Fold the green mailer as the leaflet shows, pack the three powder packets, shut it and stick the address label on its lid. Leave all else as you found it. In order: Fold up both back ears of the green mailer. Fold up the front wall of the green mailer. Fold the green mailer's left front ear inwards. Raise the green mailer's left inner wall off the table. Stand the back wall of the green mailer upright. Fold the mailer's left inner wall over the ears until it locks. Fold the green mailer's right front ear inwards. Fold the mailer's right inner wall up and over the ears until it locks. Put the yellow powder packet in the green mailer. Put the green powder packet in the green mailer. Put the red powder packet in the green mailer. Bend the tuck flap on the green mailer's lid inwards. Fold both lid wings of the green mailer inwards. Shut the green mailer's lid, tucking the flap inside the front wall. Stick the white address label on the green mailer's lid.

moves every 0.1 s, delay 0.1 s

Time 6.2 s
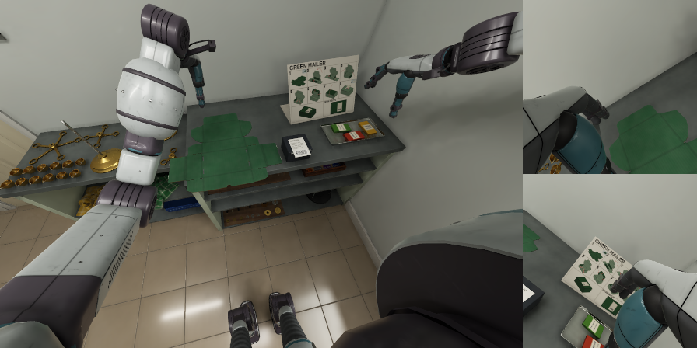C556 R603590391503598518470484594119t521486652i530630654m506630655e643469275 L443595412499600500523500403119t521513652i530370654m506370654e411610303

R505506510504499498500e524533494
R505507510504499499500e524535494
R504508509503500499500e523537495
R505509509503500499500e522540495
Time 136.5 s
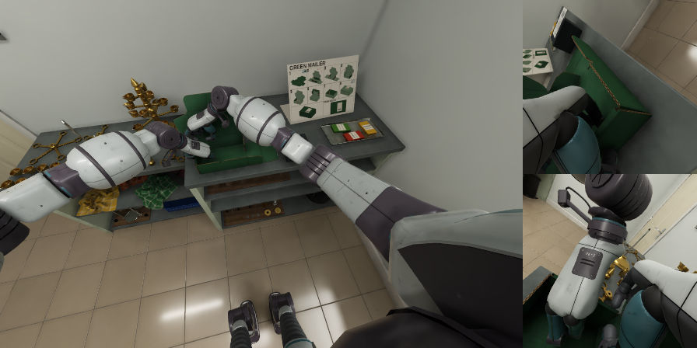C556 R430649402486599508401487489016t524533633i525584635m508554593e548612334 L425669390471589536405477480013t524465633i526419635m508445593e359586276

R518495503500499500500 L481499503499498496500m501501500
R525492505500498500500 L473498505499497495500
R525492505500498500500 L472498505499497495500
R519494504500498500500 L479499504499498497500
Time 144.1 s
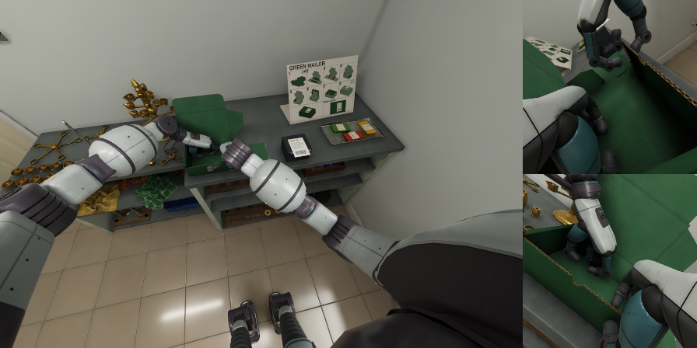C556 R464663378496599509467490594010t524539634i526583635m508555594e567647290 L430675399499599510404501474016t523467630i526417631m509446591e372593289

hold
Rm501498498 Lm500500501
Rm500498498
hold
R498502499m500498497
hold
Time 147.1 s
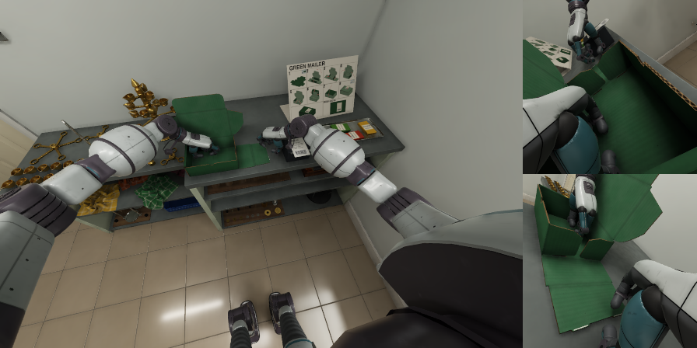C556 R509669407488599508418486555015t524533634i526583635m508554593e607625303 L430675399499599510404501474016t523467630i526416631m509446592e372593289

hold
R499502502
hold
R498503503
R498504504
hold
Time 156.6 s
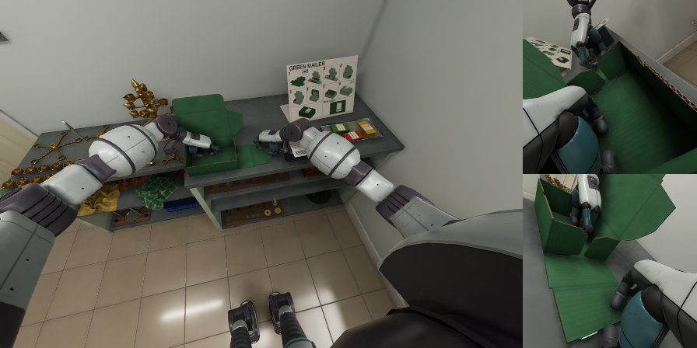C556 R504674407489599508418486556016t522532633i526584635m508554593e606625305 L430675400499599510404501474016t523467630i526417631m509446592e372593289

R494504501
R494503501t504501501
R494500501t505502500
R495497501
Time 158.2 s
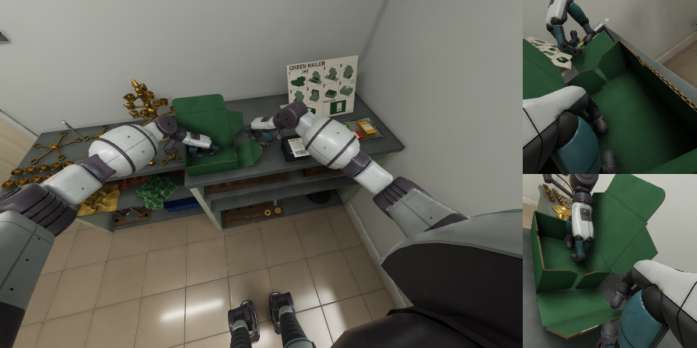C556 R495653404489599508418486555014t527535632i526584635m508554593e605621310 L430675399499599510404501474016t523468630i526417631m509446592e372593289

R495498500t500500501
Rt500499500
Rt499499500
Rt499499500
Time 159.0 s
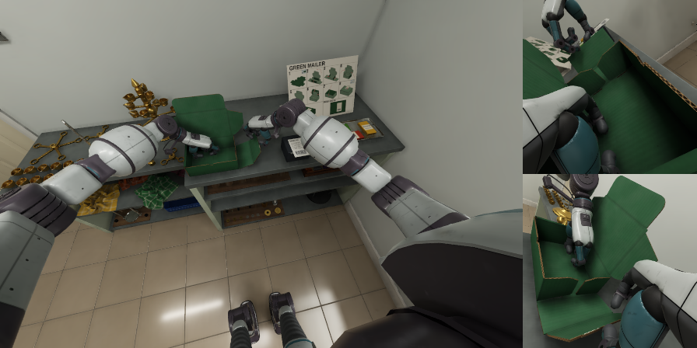C556 R493651403489599508418486555016t524533633i526584635m508554593e603621311 L430675399499599510404501474016t523468630i526417631m509446592e372593289

R469492491505493497500t501500500
R466492489506493497500
R464492489507492497500
R461495487507491497500
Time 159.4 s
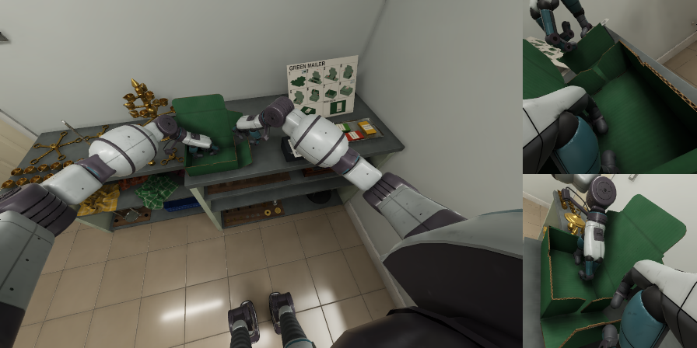C556 R481646399491598516412485545016t524533633i526584635m508554593e598622314 L430675399499599510404501474016t523468630i526417631m509446592e372593289

R461501487507491496500
R461505488507491496500
R462510490507491497500
R466512492507492497500t502498500i500502500
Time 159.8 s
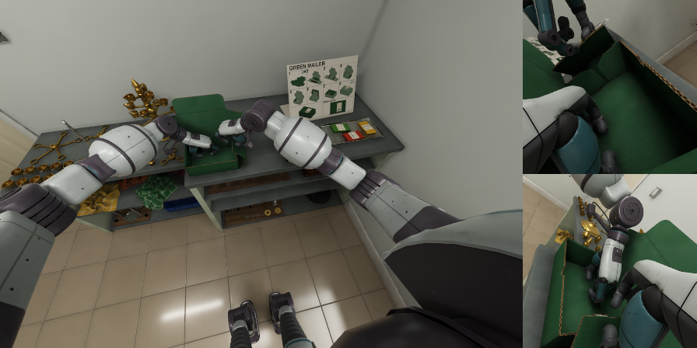C556 R464646393494597525406486531016t524533633i526584635m508554593e588623318 L430675400499599510404501474016t523468630i526417631m509446592e372593289

R481501496504497499500
R497486499501502501500t502497500
R505475500500506502500t501498500
R507470501500507502500
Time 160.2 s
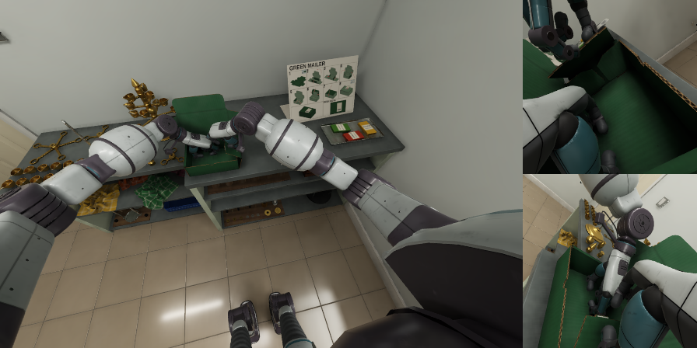C556 R459643391494595530405485528019t525530633i526586635m508554593e583624319 L430675399499599510404501474016t523467630i526417631m509446592e372593289

R508472502499503502500
R510478505499499501500
R512486507499494501500t499501500
R513492510499490501500
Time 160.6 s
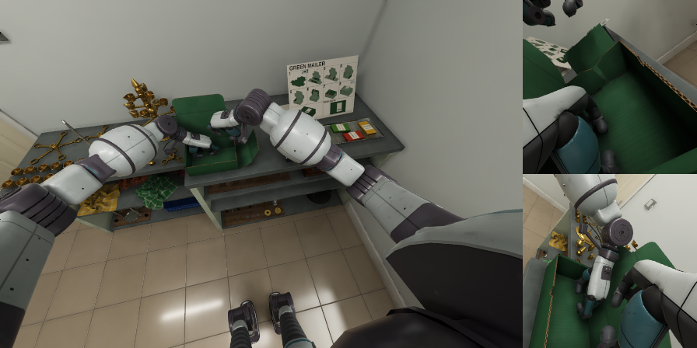C556 R463631391493595530406483531020t525530633i526586635m508554593e586621321 L430675400499599510404501474016t523467630i526417631m509446592e372593289

R515497512499486500500
R516501513499484500500
R517504514499483501500
R520506514499482502500
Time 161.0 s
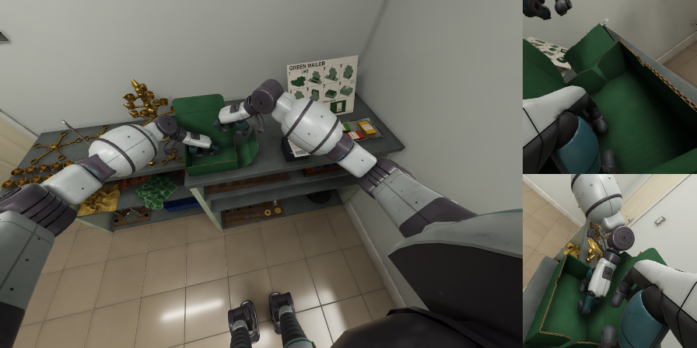C556 R469629395486595528402483510019t525530633i526586635m508554593e593615324 L430675399499599510404501474016t523467630i526417631m509446592e372593289

R523507515499484503500
R525507514498486504500
R528506512498490506500
R532505512498494509500
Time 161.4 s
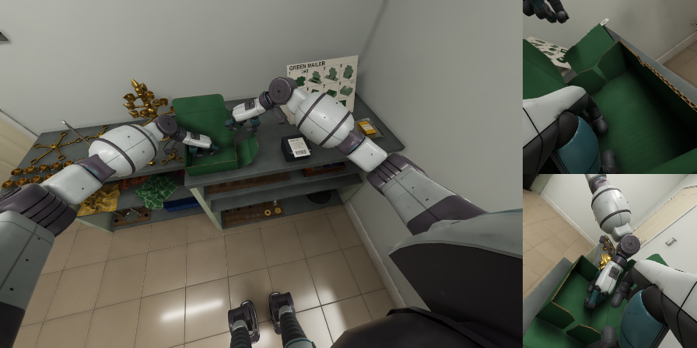C556 R479631400475594523403478488019t525530633i526586635m508554593e599611324 L430675399499599510404501474016t523467630i526417631m509446592e372593289

R536504511497498510500
R538504510497500511500
R534511509497500511500
R528520508498501509500
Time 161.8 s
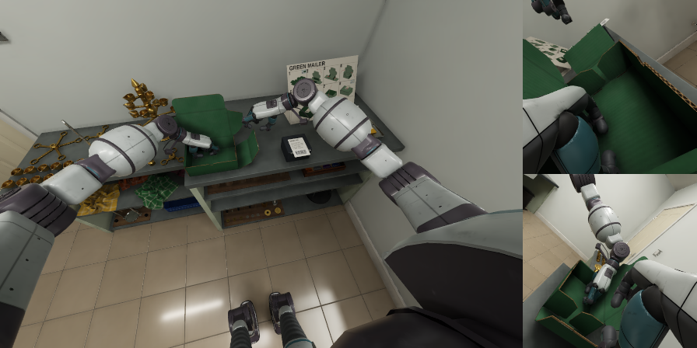C556 R495632403460590519409462485019t525530633i526586635m508554593e607613317 L430675399499599510404501474016t523467630i526417631m509446592e372593289

R518530506498501506500
R511536504499500504500
R507534503499500503500e498510491
R506527503
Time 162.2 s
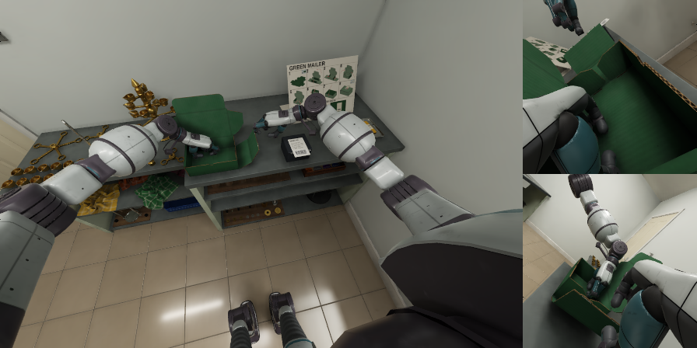C556 R502643405451586517413453486019t525530633i526586635m508554593e609619310 L430675399499599510404501474016t523467630i526417631m509446592e372593289

R503516503
hold
R499501502500500500500
R499502502
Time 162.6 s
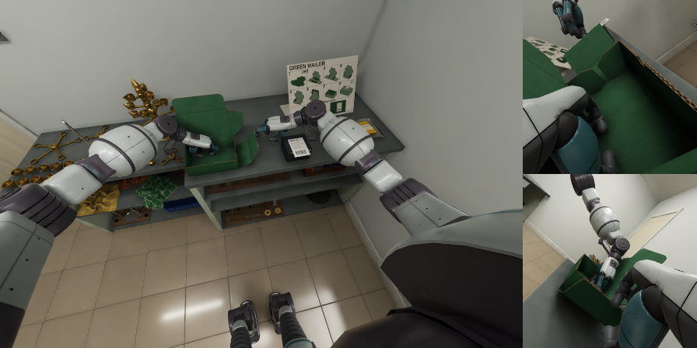C556 R503648405451585517413452487019t525530633i526586635m508554593e609620308 L430675399499599510404501474016t523467630i526417631m509446592e372593289

hold
R499503502
R503509502
R505516503
R496524501
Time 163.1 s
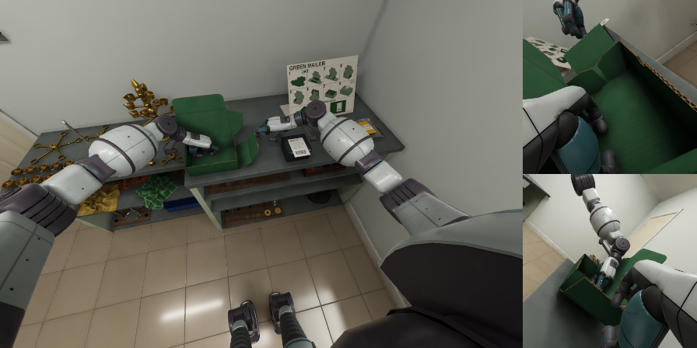C556 R504649405451585517413452487019t525530633i526586635m508554593e609621307 L430675399499599510404501474016t523467630i526417631m509446592e372593289

R483527499
R473516497499500502500
R469502496499500505500
R466496495498500507500i499500500
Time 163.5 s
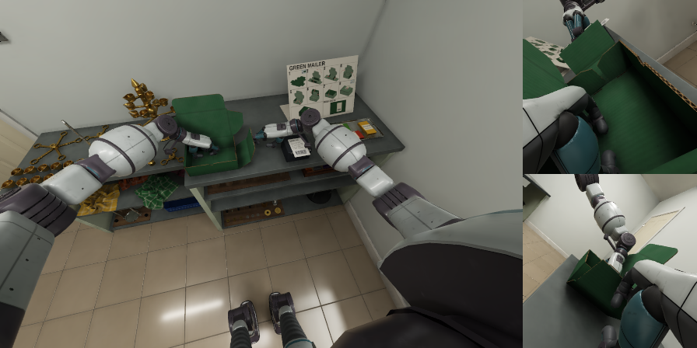C556 R499658404449584517414451487019t525530633i526586635m508554593e603625306 L430675399499599510404501474016t523468630i526417631m509446592e372593289

R466498495498500508500
R466500496498500508500e480512498
R465502495498500508500e479512497
R465502495499500507500e479511497
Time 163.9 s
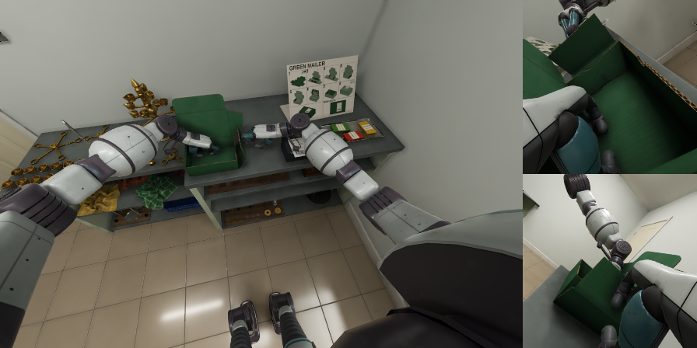C556 R484655401440578515420441488019t525531633i525586635m508554593e595630306 L430675399499599510404501474016t523468630i526417631m509446592e372593289

R465502495499501504500
R465505495
R467507496500500499500
R478508498502499492500
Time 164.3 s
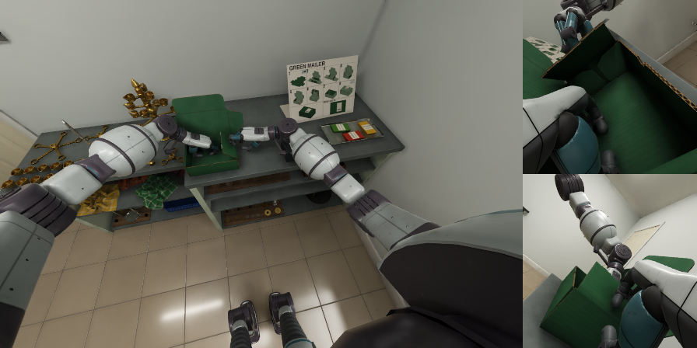C556 R469655399434574514425435490018t525531633i526584634m508554593e586634306 L430675399498599510404501474016t523468630i526417631m509446592e372593289

R488508500503500485500
R494507502504501482500
R495509502505500481500
R495510502505500481500
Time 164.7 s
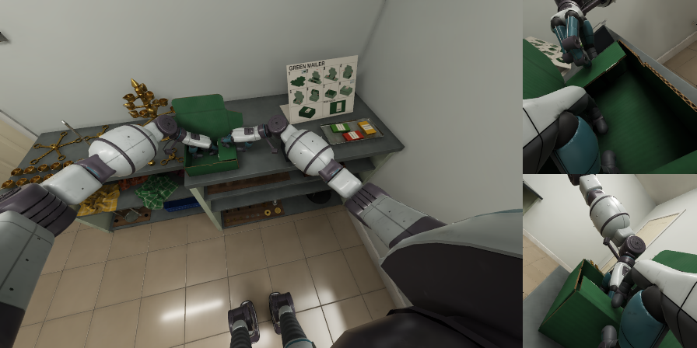C556 R464657398448584517414450487019t524530633i525585635m508554593e586629311 L430675400498599510404501474016t523468630i526417631m509446592e372593289

R496509501506501482500t499501501
R497510501506501483500
R498512501506501482500
R498512502507501482500t500501500i499500501
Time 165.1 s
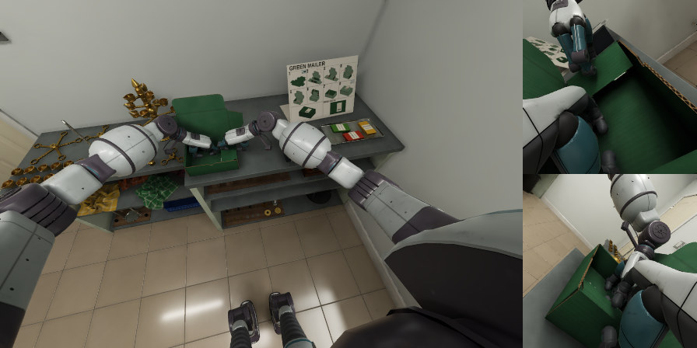C556 R464660398471593525404475485020t524530634i525586635m508554593e587623319 L430675400498599510404501474016t523468630i526417631m509446592e372593289

R498510502507500482500e493486516
R499509502506500482500
R499510502506500483500
R499509502505500486500t501501499i500499500
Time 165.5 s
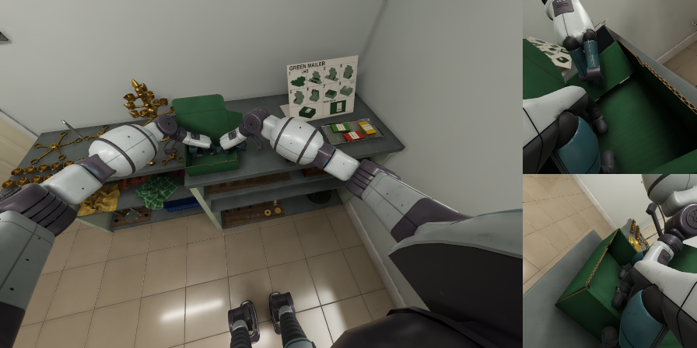C556 R465663398497594534401502484019t523531634i525587636m508554593e584617325 L430675400499599510404501474016t523468630i526417631m509446592e372593289

R500507502504500489500t501503499i500496499
R500507502503500493500t502510497i502490497m500500497
R501507502502499496500t502516495i503485494m500499496
R501507501t502517494i503485493
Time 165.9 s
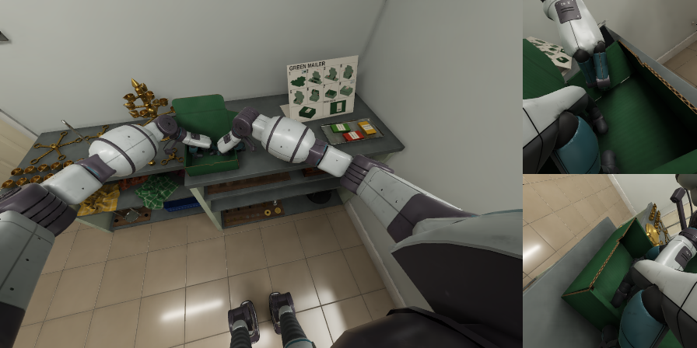C556 R465666398512591541403519485016t524533633i525584635m508554592e580615328 L430675400499599510404501474016t523468630i526417631m509446592e372593289

R501507500501500499500t502516495i502489496m500500496
R501508500t502516494m500500496
R501510500501500499500
R502512500501499499500m500500496
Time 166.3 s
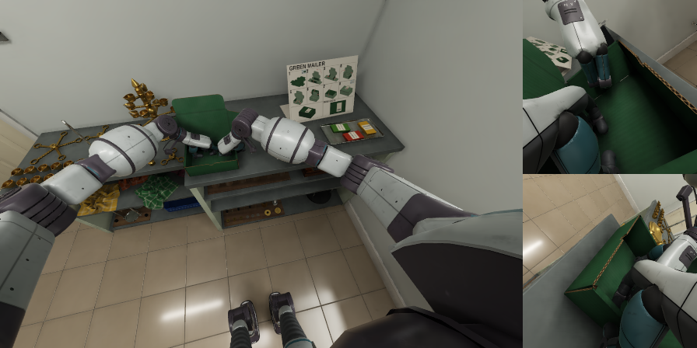C556 R466666399513589543403521485010t524536632i527578633m508556589e580615328 L430675400499599510404501474016t523468630i526417631m509446592e372593289

R503513499i502488495
R503514500500500498500m500500496
R503514500
Ri502489496m500500497
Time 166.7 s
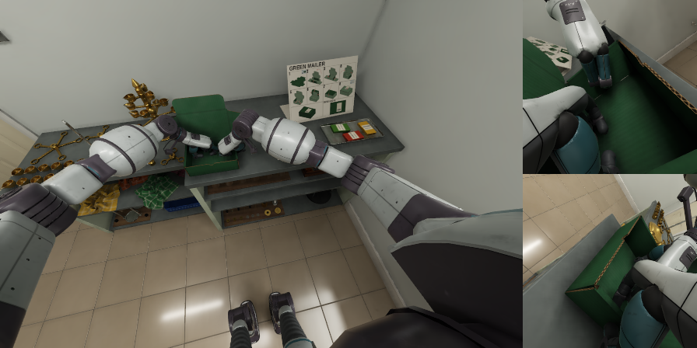C556 R466666399513589544403521485010t523537631i527578632m508557585e581616328 L430675400499599510404501474016t523468630i526417631m509446592e372593289

hold
Rm500500497
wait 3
R504513500
R504511500500499500500m501499498
R504508500
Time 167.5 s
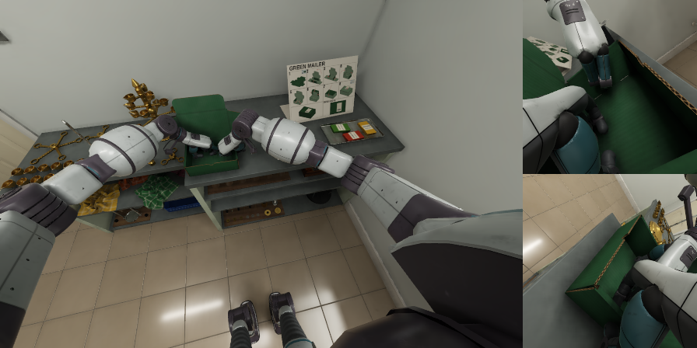C556 R467666399513589544403521485011t523537631i527578632m508558582e581616328 L430675400499599510404501474016t523467630i526417631m509446592e372593289

R504505500500499501500
R504502501500500502500
R504500501500500502500
R504498501500500502500t503517494i503486495
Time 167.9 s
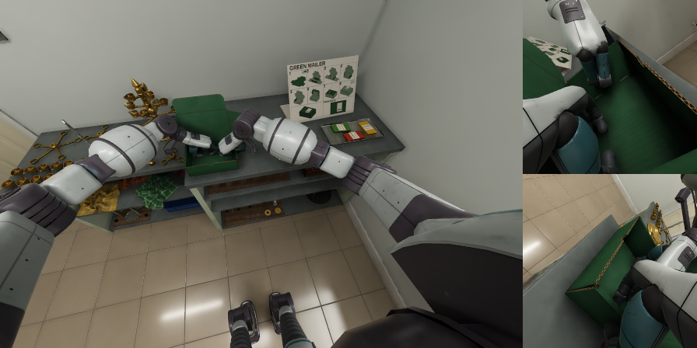C556 R467666398511590543403519485010t523537632i527578633m509559582e582616327 L430675399499599510404501474016t523467630i526417631m509446592e372593288

R503498501
R503500501t502518493i502486495
R503504501500499500500t502518492i502486494
R503508501500499498500m500498499
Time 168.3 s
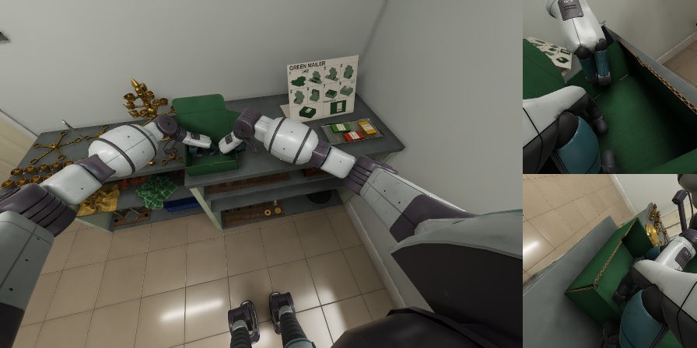C556 R467665398510590543403519485008t524539634i527576633m509559582e583616327 L430675399499599510403501474016t523467630i526417631m509446592e372593288

R503511501501500497500
R503514501500500497500
R503514501
R503514501500500498500m500498499
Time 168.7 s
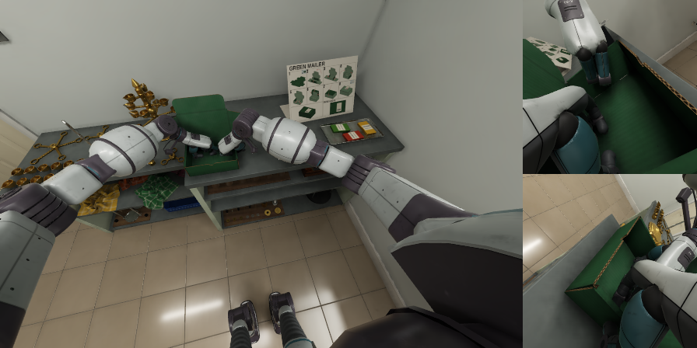C556 R467665399513589544403521485008t524539634i527576633m509558581e582615328 L430675400499599511404501474016t523467630i526417631m509446592e372593289

hold
hold
R504511501499499501500
R504509501499499503500
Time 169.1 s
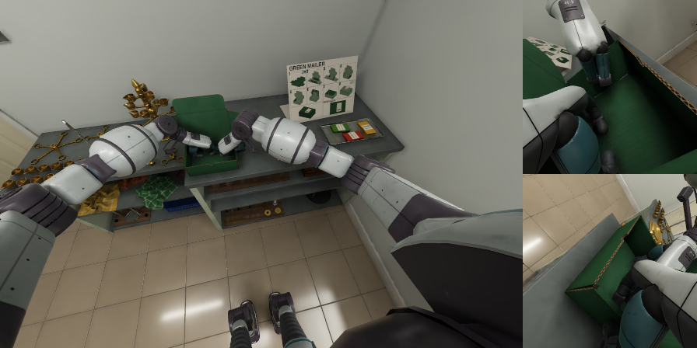C556 R467666399513589544403522486007t524538633i528574632m509558580e581615328 L430675400499599510404501474016t523467630i526417631m509446592e372593289

R504507501499500504500
R504504501499500504500
R503503501499499505500
R503501501499499506500
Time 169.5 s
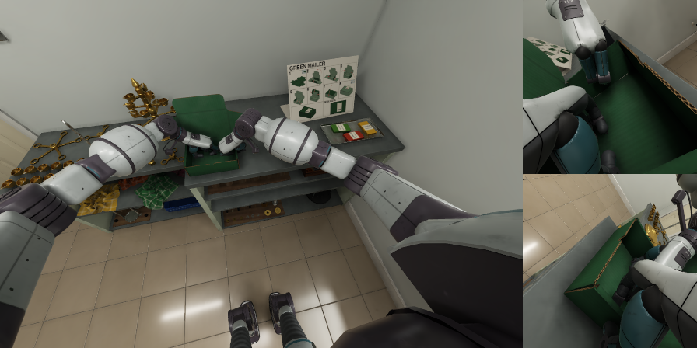C556 R467665398509590543403517485007t524539634i528573633m509559581e583616327 L430675399499599510404501474016t523467630i526417631m509446592e372593289

R503499501499500506500
R503498502499500506500t502518491m500498499
R503498502t502518490
R503500502499500503500m500498499
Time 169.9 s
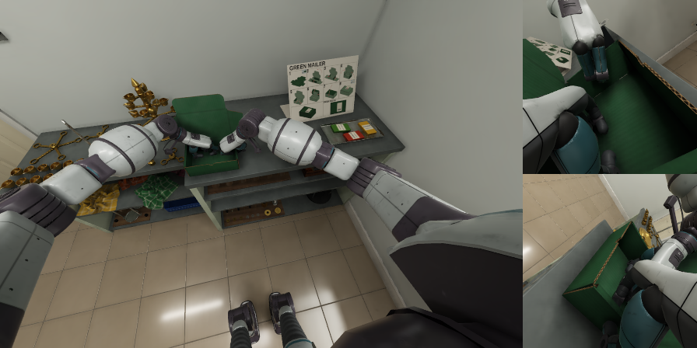C556 R467664398504591542402511485006t525539635i528572633m509559580e585617325 L430675399499599510404501474016t523467630i526417631m509446592e372593288

Rt502520489i502486494m500497499
hold
R501507501500499497500
R500512501501499493500
